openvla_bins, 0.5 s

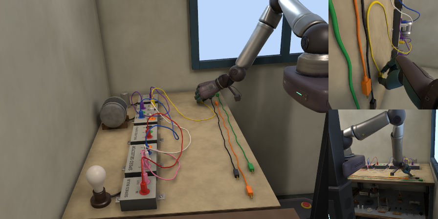R 182 -44 1486, -25 38 89, -91 24 -35, 1, tips 15 35 124, 17 58 125, 6 44 73, -10 40 64, -22 39 58. Base. Camera 580, -8 -91 -40

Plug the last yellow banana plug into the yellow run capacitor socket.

123 111 122 112 137 137 0 129 132 126 129 125 126 128 128 125 128 128 125 128 128 126 128 128 128
